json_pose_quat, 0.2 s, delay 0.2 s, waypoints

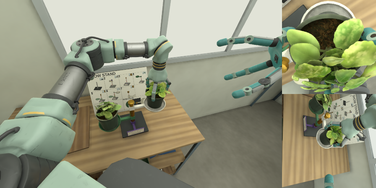R 465 -74 1353, -9 84 -54, 95 24 20, 142, tips 0 -82 147, 71 41 147, -71 41 147. L 563 161 1111, 0 0 -100, 60 -80 0, 102, tips 0 59 147, 52 -29 147, -51 -30 147. Base. Head 25 42. Camera 104 36 1519, 67 31 -67, 42 -91 0
{"right": {"position": [0.465, -0.074, 1.353], "rotation": [0.317, -0.503, -0.719, -0.360], "gripper": 0.142, "thumb": [0.000, -0.082, 0.147], "index": [0.071, 0.041, 0.147], "middle": [-0.071, 0.041, 0.147]}, "left": {"position": [0.563, 0.161, 1.111], "rotation": [0.001, -0.948, -0.318, 0.001], "gripper": 0.102, "thumb": [0.000, 0.059, 0.147], "index": [0.052, -0.029, 0.147], "middle": [-0.051, -0.030, 0.147]}, "base": [0.000, 0.000, 0.000], "head": [0.437, 0.732]}

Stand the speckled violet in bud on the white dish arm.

{"right": {"position": [0.465, -0.075, 1.352]}, "left": {"position": [0.563, 0.161, 1.108], "gripper": 0.087, "thumb": [0.001, 0.042, 0.146], "index": [0.029, -0.016, 0.145], "middle": [-0.029, -0.018, 0.145]}, "base": [0.000, 0.000, -0.001], "head": [0.440, 0.731]}
